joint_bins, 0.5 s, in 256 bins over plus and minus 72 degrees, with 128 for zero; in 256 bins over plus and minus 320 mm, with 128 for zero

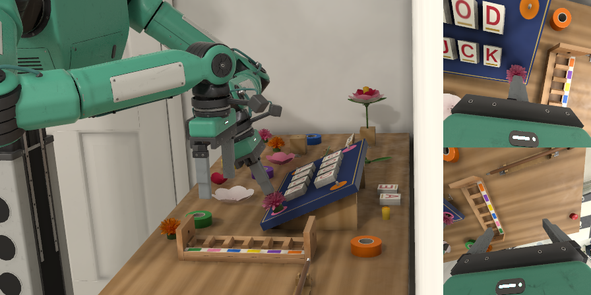R joints 57 56 -66 113 -108 94 -127, 516 -288 197, -1 -1 -100, 0 -100 1, 110. L joints 48 17 -80 104 27 -94 86, 518 -10 93, 40 4 -92, 10 -99 0, 0. Torso joints 757. Base. Camera 972 -1443 578, -35 90 -25, 94 34 -8

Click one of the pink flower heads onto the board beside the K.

128 128 128 127 128 128 128 255 128 128 127 127 128 129 128 1 128 128 128 128
